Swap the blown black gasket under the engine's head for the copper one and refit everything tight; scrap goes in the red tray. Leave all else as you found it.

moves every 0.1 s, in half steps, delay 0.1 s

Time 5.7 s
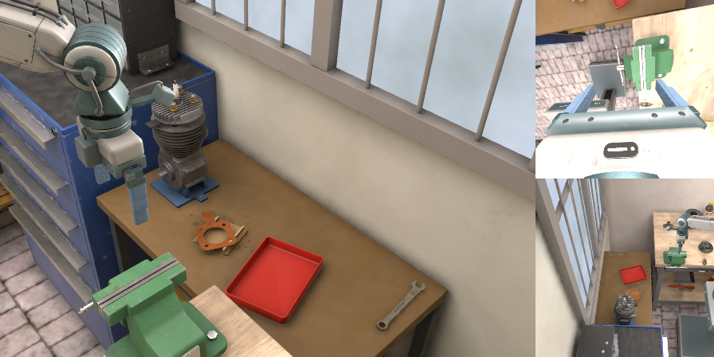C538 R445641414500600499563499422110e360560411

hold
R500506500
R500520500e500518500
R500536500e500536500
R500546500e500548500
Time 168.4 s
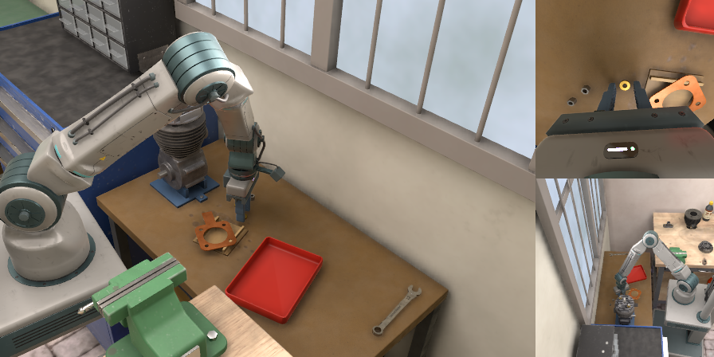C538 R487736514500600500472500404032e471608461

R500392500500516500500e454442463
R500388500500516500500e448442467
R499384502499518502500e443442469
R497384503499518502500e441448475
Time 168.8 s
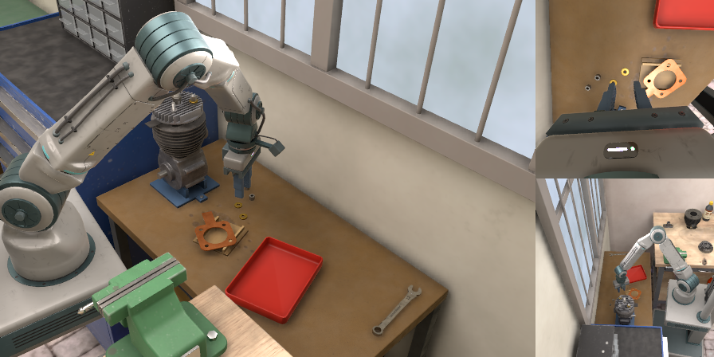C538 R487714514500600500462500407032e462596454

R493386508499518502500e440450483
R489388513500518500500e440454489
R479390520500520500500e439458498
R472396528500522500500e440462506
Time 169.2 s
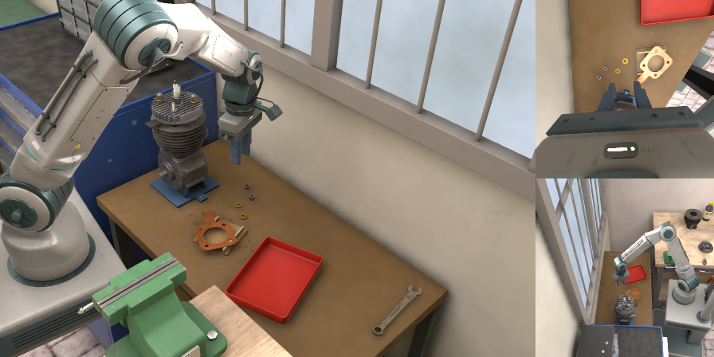C538 R486690515500600500450500413032e449586450

R461402540499522502500e444468517
R450412551499524502492e450474523
R440428560500524500500e459482529
R433444568500524500500
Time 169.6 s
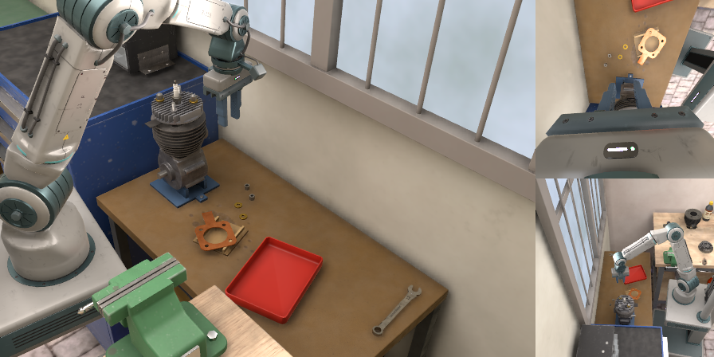C538 R479670523500600500437500422029e437579452

R425464576500524500500
R425482578499522502500
R437506563499520502500
R457524545500516500500e514510529
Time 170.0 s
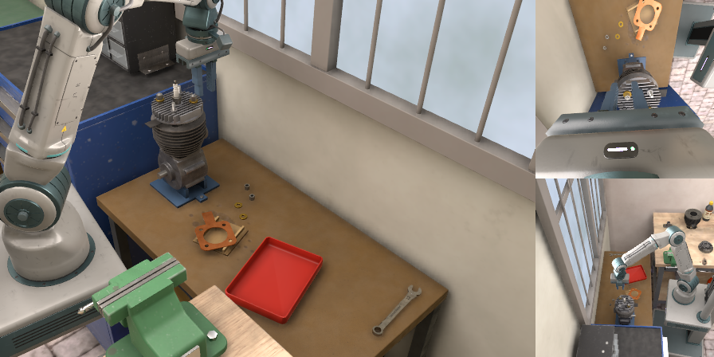C538 R464661538500600500425500434024e432577460

R478528524e515510517
R493522508500504500500
R498514499
hold
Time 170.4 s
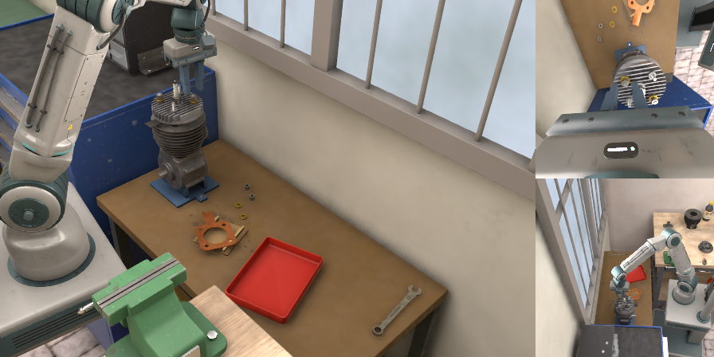C538 R458666544500600500420500440024e434579465

hold
hold
R502510501
R500518500
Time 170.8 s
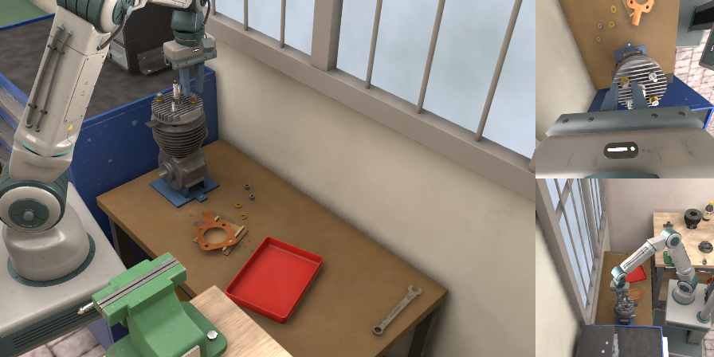C538 R458667544500600500420500440024e434579465

R500522500
R498520499
hold
R500506500
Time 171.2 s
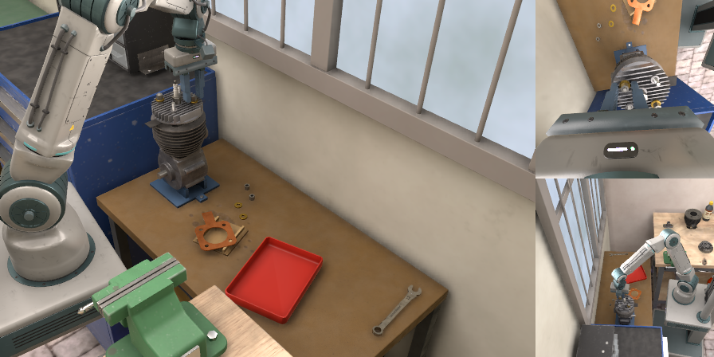C538 R458671544500600500420500440024e435580466

hold
R500500500500498500476
hold
hold
